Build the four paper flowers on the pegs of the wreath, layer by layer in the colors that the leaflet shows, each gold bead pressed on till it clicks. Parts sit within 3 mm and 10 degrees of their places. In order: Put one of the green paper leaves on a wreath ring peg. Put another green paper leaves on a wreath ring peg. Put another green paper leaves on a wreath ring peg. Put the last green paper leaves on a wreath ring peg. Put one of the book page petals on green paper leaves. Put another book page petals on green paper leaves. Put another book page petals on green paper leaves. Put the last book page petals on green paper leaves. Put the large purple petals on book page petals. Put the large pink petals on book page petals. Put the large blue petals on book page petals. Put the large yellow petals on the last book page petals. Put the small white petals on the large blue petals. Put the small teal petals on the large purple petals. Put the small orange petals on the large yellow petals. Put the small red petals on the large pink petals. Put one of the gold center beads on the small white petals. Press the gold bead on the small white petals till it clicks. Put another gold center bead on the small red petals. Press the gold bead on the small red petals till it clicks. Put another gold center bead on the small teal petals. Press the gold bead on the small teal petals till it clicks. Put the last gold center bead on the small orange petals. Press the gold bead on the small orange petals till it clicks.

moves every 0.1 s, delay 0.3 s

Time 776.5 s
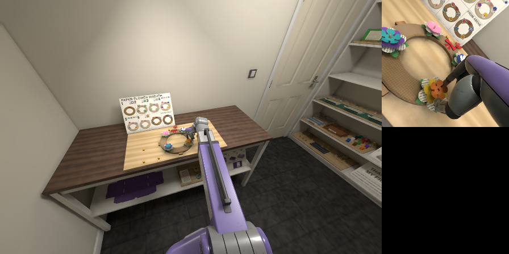C539 R495667419501600493447506584013t515524622i515568623m507535584r491531576l482531568e516618376

Rt500498500i500501500r500500499l500501500
R500500499t500497500i500503500m500500501
Ri500504500m500501502r500500501l501501501
Ri500504500l500500502
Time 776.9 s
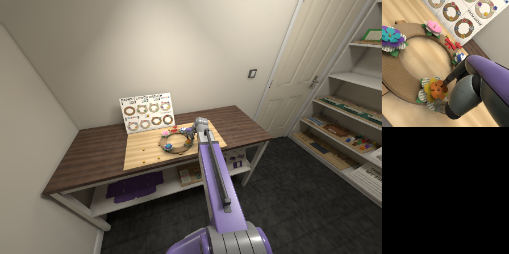C539 R495668419500600493447506584014t515523622i515569623m507535584r491531576l481531568e516618376

Ri500503500m500501502l500500502
hold
hold
R501493500
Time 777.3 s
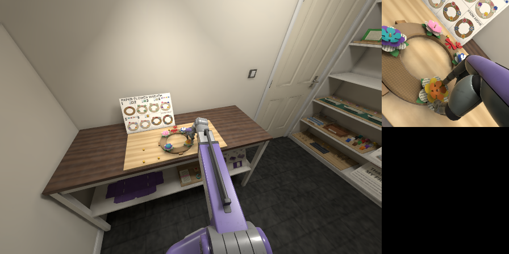C539 R495668419500600493447506584019t515521622i515573623m507536586r491531578l482532569e516618376

R499486502i500501500
R494482511500502500500
R487483522501503500500
R480489535501505500500
